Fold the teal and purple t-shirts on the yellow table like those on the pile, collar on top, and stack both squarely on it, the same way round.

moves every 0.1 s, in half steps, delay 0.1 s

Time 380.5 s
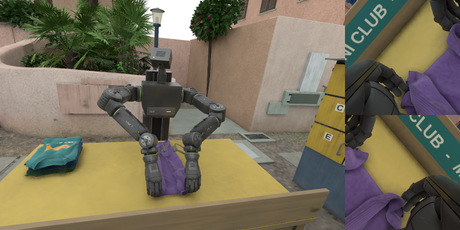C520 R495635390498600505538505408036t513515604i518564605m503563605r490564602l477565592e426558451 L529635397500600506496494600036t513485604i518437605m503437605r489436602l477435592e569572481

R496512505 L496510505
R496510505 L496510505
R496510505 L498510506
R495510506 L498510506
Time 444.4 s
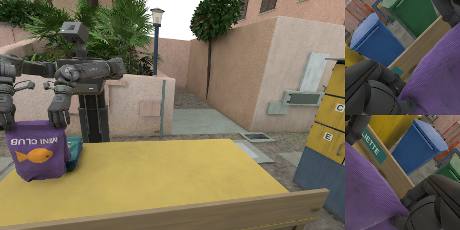C520 R365572383500600500549500413002t516531603i518546606m506544605r489539603l477540592e311526463 L399572396500600500483500599002t518468604i521452606m504454606r489460602l477459592e432524490

R493538518 L503540521
R491534529 L497536532
R487532544502500501500 L490532544
R485524553 L487526554
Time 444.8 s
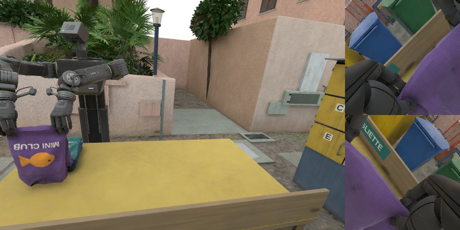C520 R364578386500600500549500413002t516531603i518546606m506544605r489539603l477540592e307527462 L399578398500600499483501599002t518468604i521452606m504454606r489460602l477459592e435525491

R483518558 L484518557
R482514560e418482508 L484514560
R482512560 L484512560
R483510558500500500500 L486510558
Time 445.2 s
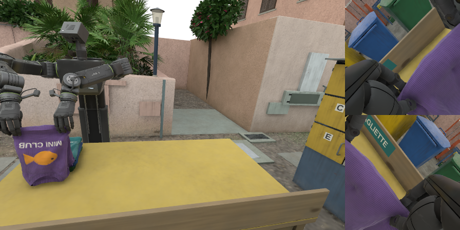C520 R360581395500600500549500413002t516531603i518546606m506544605r489539603l477540592e296523463 L396581408500600499483501599002t518468604i521452606m504454606r489460602l477459592e441523494

R484508557 L485508555500500500500e483480496
R484506554498500499500 L487506554
R485506553 L486508551497500500500
R486506548498500499500 L489506548
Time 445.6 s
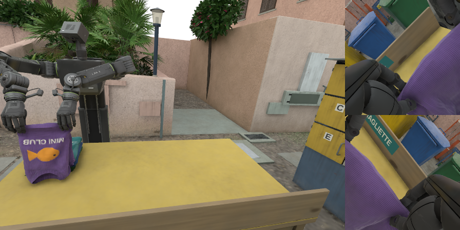C520 R358582402500600499549499413002t516531603i518546606m506544605r489539603l477540592e291521464 L393582415500600499483501599002t518468604i521452606m504454606r489460602l477459592e443521496

R489506545498500499500 L490506544496500499500
R491504539498500499500t502532482 L491506539
R492504535498500499500 L492506535
L497504526
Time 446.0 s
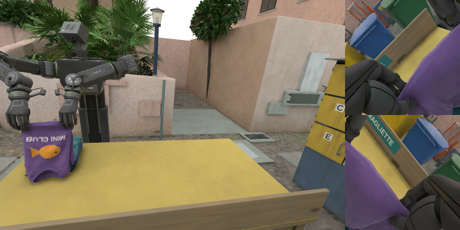C520 R356583409501600498549497413002t516531603i518546606m506545605r489539603l477540592e285520466 L391583421501600496483504599002t518468604i521452606m504454606r489460602l477459592e445519498

R499504514m498488494
hold
R502502504
Ri498478489e472500508
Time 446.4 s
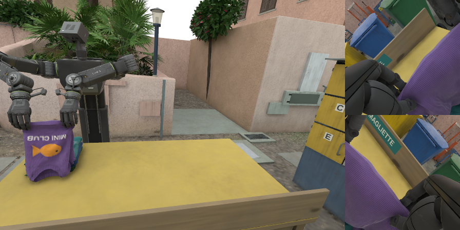C520 R355583411502600497549497413001t515531603i518546606m504544606r489539603l477540592e283519466 L390583423501600496483504599002t518468604i521452606m504454606r489460602l477459592e446519498

Rt502533482
hold
hold
hold
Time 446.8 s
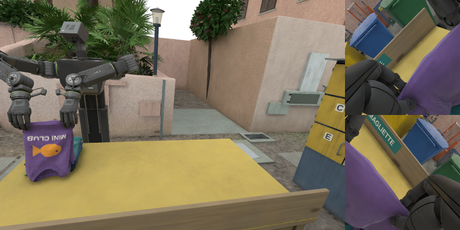C520 R355583411502600497549497413001t515532604i518547606m504545606r489539603l477540592e283518467 L390583424501600497483504599002t518468604i521452606m504454606r489460602l477459592e446519498

Ri498477489m500487493
hold
hold
Rt502533481
hold
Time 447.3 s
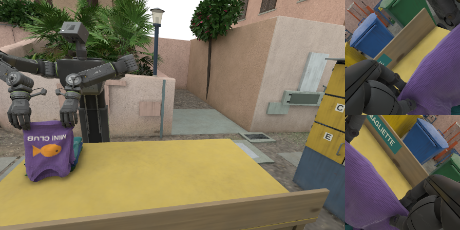C520 R355583411502600497549497413001t516532604i518547606m506545606r489539603l477540592e283518467 L390583423501600497483504599002t518468604i521452606m504454606r489460602l477459592e446519498

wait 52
R498504512498500499500 L501504511497500500500
R496508520 L498508519
R491512529496500499500 L496514527496500499500
R490516534496500499500 L493516533496500499500e470496483
R488520539496498499500 L492520540496500499500e470496483
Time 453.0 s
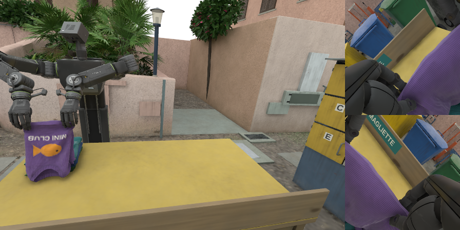C520 R354584413502600496549495413001t516532604i518547606m506545606r489539603l477540592e281519467 L389584426501600495483505598002t518468604i521452606m504454606r489460602l477459592e447519499

R488522542497498497500 L491520542494500501500e470496483
R487524547495500496500 L490522546493500499500
R486526548494500498500 L489524548493500499500
R485528550493500496500 L489528551493500499500
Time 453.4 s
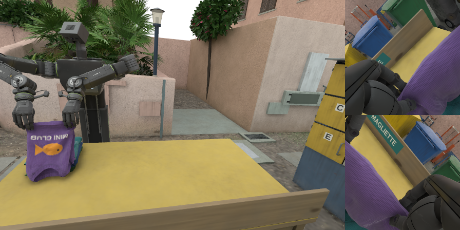C520 R352587419504600493549492413001t516532604i518547606m506545606r489539603l477540592e276521469 L387587432501600492483508598002t518468604i521452606m504454606r489460602l477459592e448519500

R485530553493500496500 L488530552493500499500
R485530553493500496500 L487532554491500498500
R485532553493500496500e434532526 L485532553491500498500
R484534551493500496500e436530527 L486534551491500498500
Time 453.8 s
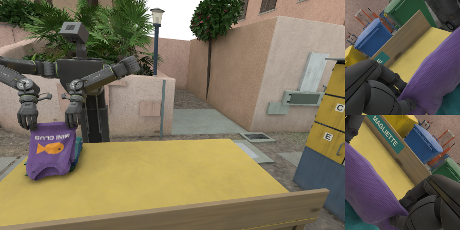C520 R349591426506599489549488414001t516532604i518547606m506545606r489539603l477540592e271524470 L385591439502599488483512598002t518468604i521452606m504454606r489460602l477459592e449521499

R485534550494500495500 L488534549491500498500
R486536548494500495500 L489536548493500499500
R489536545494500495500 L489536545493500499500e450518466
R488536542494500498500 L490536544493500499500e443508466
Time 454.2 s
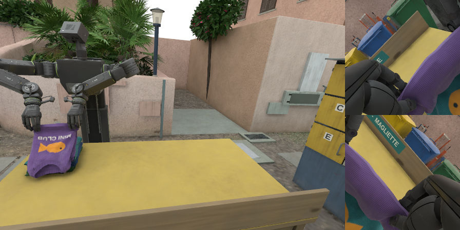C520 R346597434509598485549483414001t516532604i518547606m506545606r489539603l477540592e266530471 L382597447503598483483517597002t518468604i521452606m504454606r489460602l477459592e447525498

R490536541494500498500 L491536539493500499500e434498464
R491536536494500498500 L493536536493500499500e438502465
R492534532 L493534533493500499500e440512466
R493532528497500497500 L496530530e443512468
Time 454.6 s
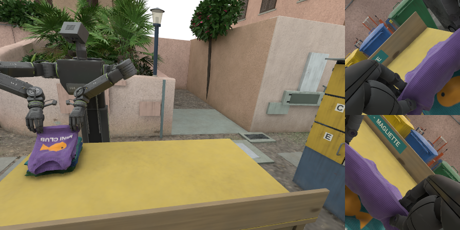C520 R344602440510598482548479415001t516532604i518547606m506545606r489539603l477540592e263536472 L380602453503598479484521596002t518468604i521452606m504454606r489460602l477459592e443526495

R495526525497500497500 L497526526496500499500e442508470
R499518517 L500518516e446504474
Le454500477
hold
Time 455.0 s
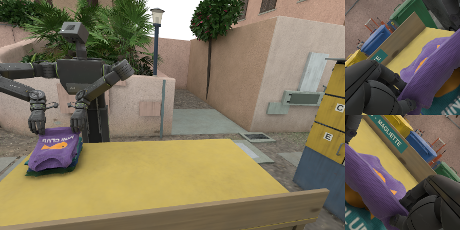C520 R343606443511597480548477415001t516532604i518547606m506545606r489539603l477540592e262539473 L379606456504597477484523596002t518468604i521452606m504454606r489460602l477459592e441527493

R503502503
hold
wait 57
R502506504497500500500 L503508505497500500500
R501512508 L502514510
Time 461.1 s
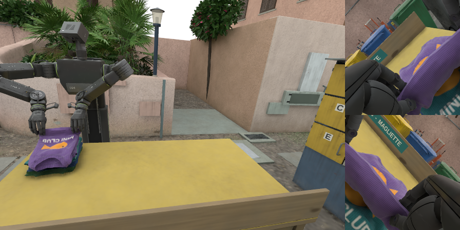C520 R343606444512597480548477415001t516532604i518547606m506545606r489539603l477540592e262539473 L378606456504597477484523596002t518468604i521452606m504454606r489460602l477459592e440527493

R499520514496500499500 L499522514496500499500e444508474
R499524517494500498500 L499526517494500498500e433498471
R498528519 L496528520494500498500e413484467
R496528520494500498500 L496528520494500498500e402478468
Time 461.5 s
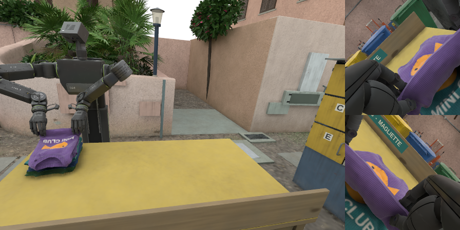C520 R343609446512597478548474416001t516532604i518547606m506545606r489539603l477540592e261543474 L378609458504597475484526595002t518468604i521452606m504454606r489460602l477459592e436527491

R495528522495500496500 L498528522494500498500e391472469
R495528525495500496500 L498528522494500498500e388472472
R495528525m498487493 L498526524e394480477
R497524523 L498524522e405488484
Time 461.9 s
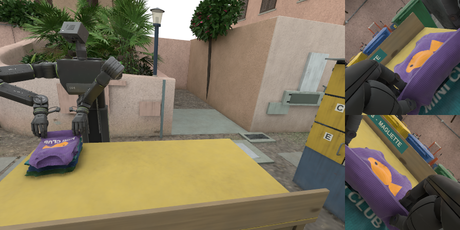C520 R341613449514596475547471417001t516532604i518547606m506545606r489539603l477540592e260547475 L376613461505596472484529594002t518468604i521452606m504454606r489460602l477459592e423523488

R498522522 L498522522e416496488
R498516519i497476489 L500518518e427496491
R500512513m502487494 Le443498494
Rt503533481
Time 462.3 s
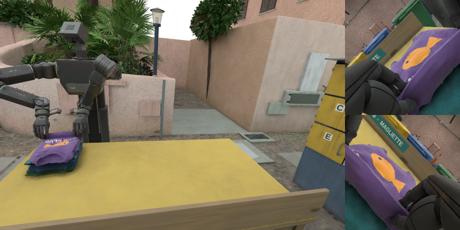C520 R340616452514596475547471417001t515532604i518547607m502544606r489539603l477540592e260549476 L376616464505596471484529594002t518468604i521452606m504454606r489460602l477459592e416522486

Ri497476488
Rt502534480
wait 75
R502504504t502534481i497477489m499487493 L502504504t499473487e464502496
R502504507t500523489i498487494m498496496r499507501l498507501 L499506507499500502500t498484493i496510496m500501498r499493501l498493502e460502495
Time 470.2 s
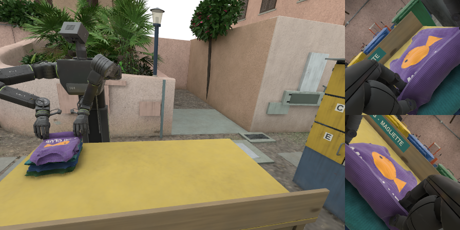C520 R340617452514596475547471417001t516531604i518546607m505544607r489539602l477540592e260549476 L376617465505596471484529594002t518468604i521452606m504454606r489460602l477459592e415522486

R501504508t497498499i499509500m498513500r499518502l497520502 L498506509t496506500i498494499m499487500r499484501l497480502e465504495
R501502508502500501500t497480501i500523500m500523500r498530501l499527501 L499504507502500501500t495522501i498481500m500479500r500473500l499473500e477506497
R501500508503500503500t497475501i500523499m501524499r500522500l501522499 L501502508504500501500t496525501i498479499m500482500r501480500l501479499e488506498
R502498507505500504500t498476500i500519497r502511498 L502498507506500502500t497522500i498482499m500486499r502489499l502488499e498502499
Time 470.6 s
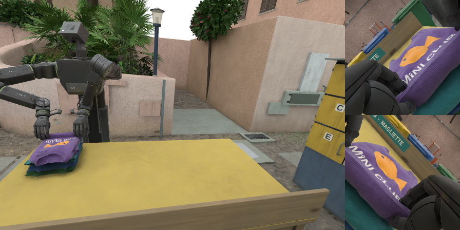C520 R340617453514596475547471417024t513523604i518560607m503559607r488560604l474562594e259549476 L375617466505596472484529594026t514478605i519441606m503439606r488440603l475438593e414522486

R502496507506500505500t500490499i500506498r502506498l502507498 L502496507507502501500t499509499i499493499r501493499l502493499e500504500
R502494507506500505500t500498500m500502500 L502496507506502502500t500502500i500499500m500497500
R502494507507500504500i500498501 L502496507507500501500e501504498
R502496507507500504500 L503496505507500501500e503510500
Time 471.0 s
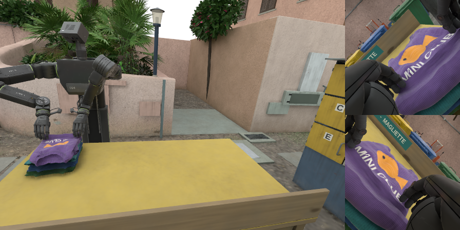C520 R340616454512597478548475416051t513508604i518571605m504570605r490570602l476571592e260548476 L374617467504597476484525596050t512492604i517429605m503430605r490431602l477428592e419522487

R502496507t500501500 L503496505t500499500e497504497
R503496505505500504500 L503496505506500502500
R503496505505500504500 L503496505506500502500
R503496505505500504500 L502498504
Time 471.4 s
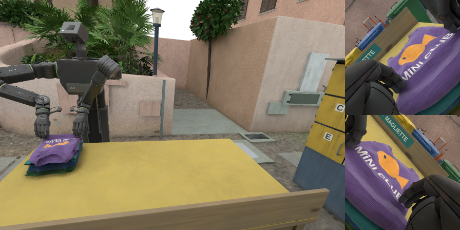C520 R339616455510598481548479415049t512509605i518570606m504570605r490570602l477572592e260546475 L374616468503598479484521596049t512491605i517430606m503430605r490430602l477428592e422523487

R503498505505500504500 L502498504504500501500
R505498504505500504500
L503500503503500500500
hold
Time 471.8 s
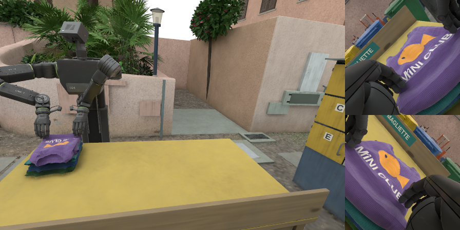C520 R339615455509598483549481415049t512509605i518570606m504570605r490570602l477572592e260545475 L374615468503598481483519597049t512491605i517430606m503430605r490430602l477428592e423522488

hold
hold
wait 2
L507502501
L512502502
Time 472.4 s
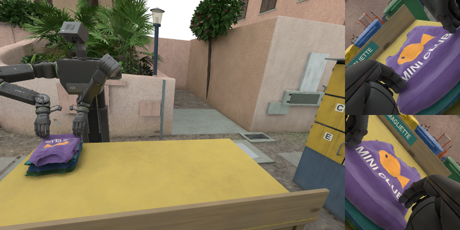C520 R339615456508598484549482415049t512509605i518570606m504570605r490570602l477572592e260545475 L374615468503598482483518597049t512491605i517430606m503430605r490430602l477428592e423522488

hold
hold
hold
hold
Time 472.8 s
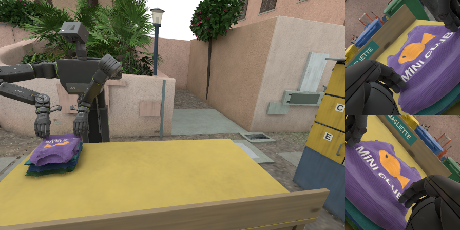C520 R339615456508598484549482415049t512509605i518570606m504570605r490570602l477572592e260545475 L375615468503598482483518597049t512491605i517430606m503430605r490430602l477428592e424522488

R502490501503500500500 L504490501503500500500
R502478501504500501500 L504478501
R500466500506502502500 L503466503506500499500
R502464501506502502500 L502464501504502501500e478462505
R502472501 L504474501504502501500
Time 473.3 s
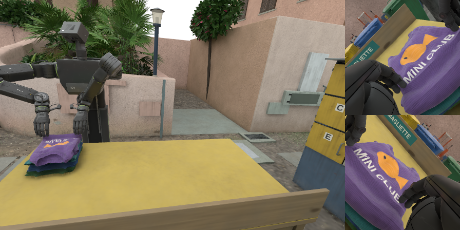C520 R339611456508599486549484414049t512509605i518570606m504570605r490570602l477572592e259542475 L375611468503599485483516597049t512491605i517430606m503430605r490430602l477428592e426517489

L504486501
hold
hold
hold
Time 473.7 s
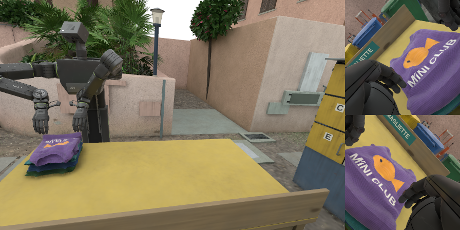C520 R339609456507599488548486414049t512509605i518570606m504570605r490570602l477572592e259540475 L375609468502599486484514598049t512491605i517430606m503430605r490430602l477428592e426515490

R503488500503500503500t500497500i500503500m500503500r500503500l500503500 L506488499503500500500t500503500i500497500m500497500r500497500l500497500
R503472497505498504500t500491500i500509500m500508500r500509500l501505499 L507472498504498501500t500509500i500492500m500491500r500491500l500495499
R504454493506498505500t500486500i500514500m500514500r500514500l501509497 L509454495507498501500t500514500i500486500m500486500r500486500l500491497
R505442491509500505500t500483499i500514499m500517500r500516500l500511495e462448531 L512444492510498500500t500517499i500486500m500483500r500484500l500490496e503458518
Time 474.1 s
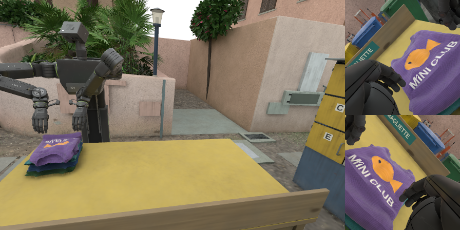C520 R338605455506599490549488414064t512501605i518579606m504578606r490578602l477577591e259537475 L375605468502599488483512598065t512499605i518422606m503422606r489422602l477423591e428512492

R505434488511500506500i500510498r500509500e463440532 L513434490512500502500i500490499r500490500e516460524
R504428485512500507500r500506500 L517428488513500503500i500495499r500494500l500493496
R504424483512500507500i500503499 L519424487513500503500
R502420481512500507500 L520422485513500503500
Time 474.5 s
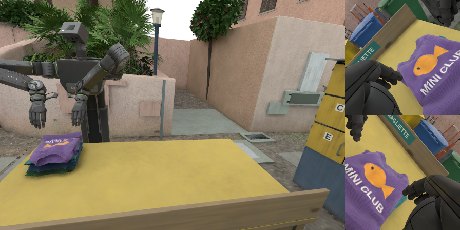C520 R338594453503600496549495413081t512490603i518588604m503590606r490589602l477585587e259527476 L377594466501600495483505598081t512510603i518412605m503410606r489411603l477415587e437505499

R501420480512500507500 L521422484512500502500
R499422476511500506500 L522422482512500502500
R502428476509500508500 L522428482510500500500e490452525
R502434476509500508500 L522432482510500500500e486458520
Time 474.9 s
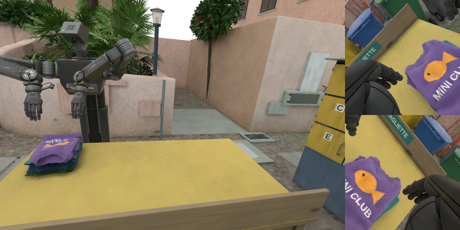C520 R338582449499600502549502413081t512489603i518589604m503590606r490590602l477586586e259519478 L379582464500600502483498599081t512511603i518413605m503410606r489410603l477415587e443498507

R502440478508500506500 L523442485509500502500e480464515
R501450480507498504500 L520450485507500501500
R502466488 L515466491504500501500
R502482494
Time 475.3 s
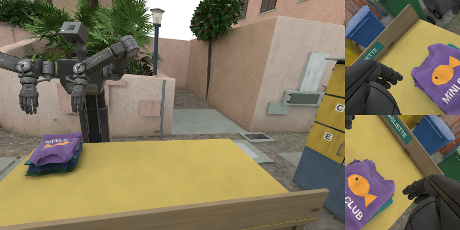C520 R337574446497600506550506413081t512489603i518589604m503590606r490590602l477586586e260515479 L381574462499600506483494598081t512511603i518413605m503410606r489410603l477414587e445495511

hold
Ll499498499
hold
hold
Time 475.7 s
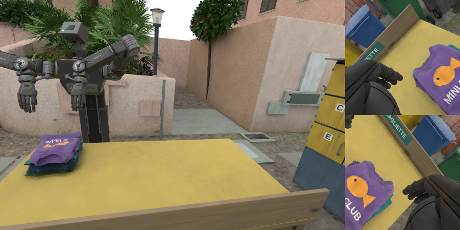C520 R337572445497600506550507414081t512489603i518589604m503590606r490590602l477586586e259514479 L382572461499600507483493598081t512511603i518413605m503410606r489410603l477413586e446494512

hold
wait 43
B494500500
B482500500
B466501500
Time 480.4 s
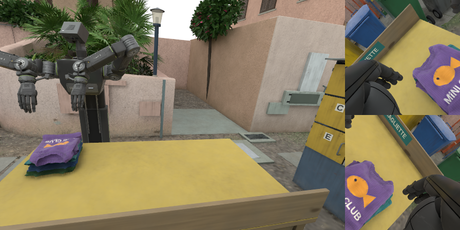C520 R337573446497600506550507414081t512489603i518589604m503590606r490590602l477586586e259514480 L382572461499600507483493598081t512511603i518413605m503410606r489410603l476412586e446494513

B452501501
L504496514 B443501501
B441501501
B446501500
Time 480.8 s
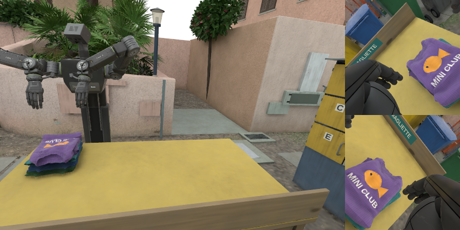C520 R333572467497600506550507414081t512489603i518589604m503590606r490590602l477586586e255514504 L378572483499600506483494598081t512511603i518413605m503410606r489410603l476412586e441494537

B456501500
B470501500
B485501498
hold
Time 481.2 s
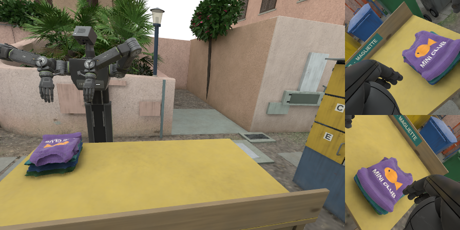C520 R334570485496600505551506414081t512489603i518589604m503590606r490590602l477586586e252515515 L378571501498600505482494598081t512511603i518413605m503410606r489410603l476412586e438494548

hold
hold
hold
hold
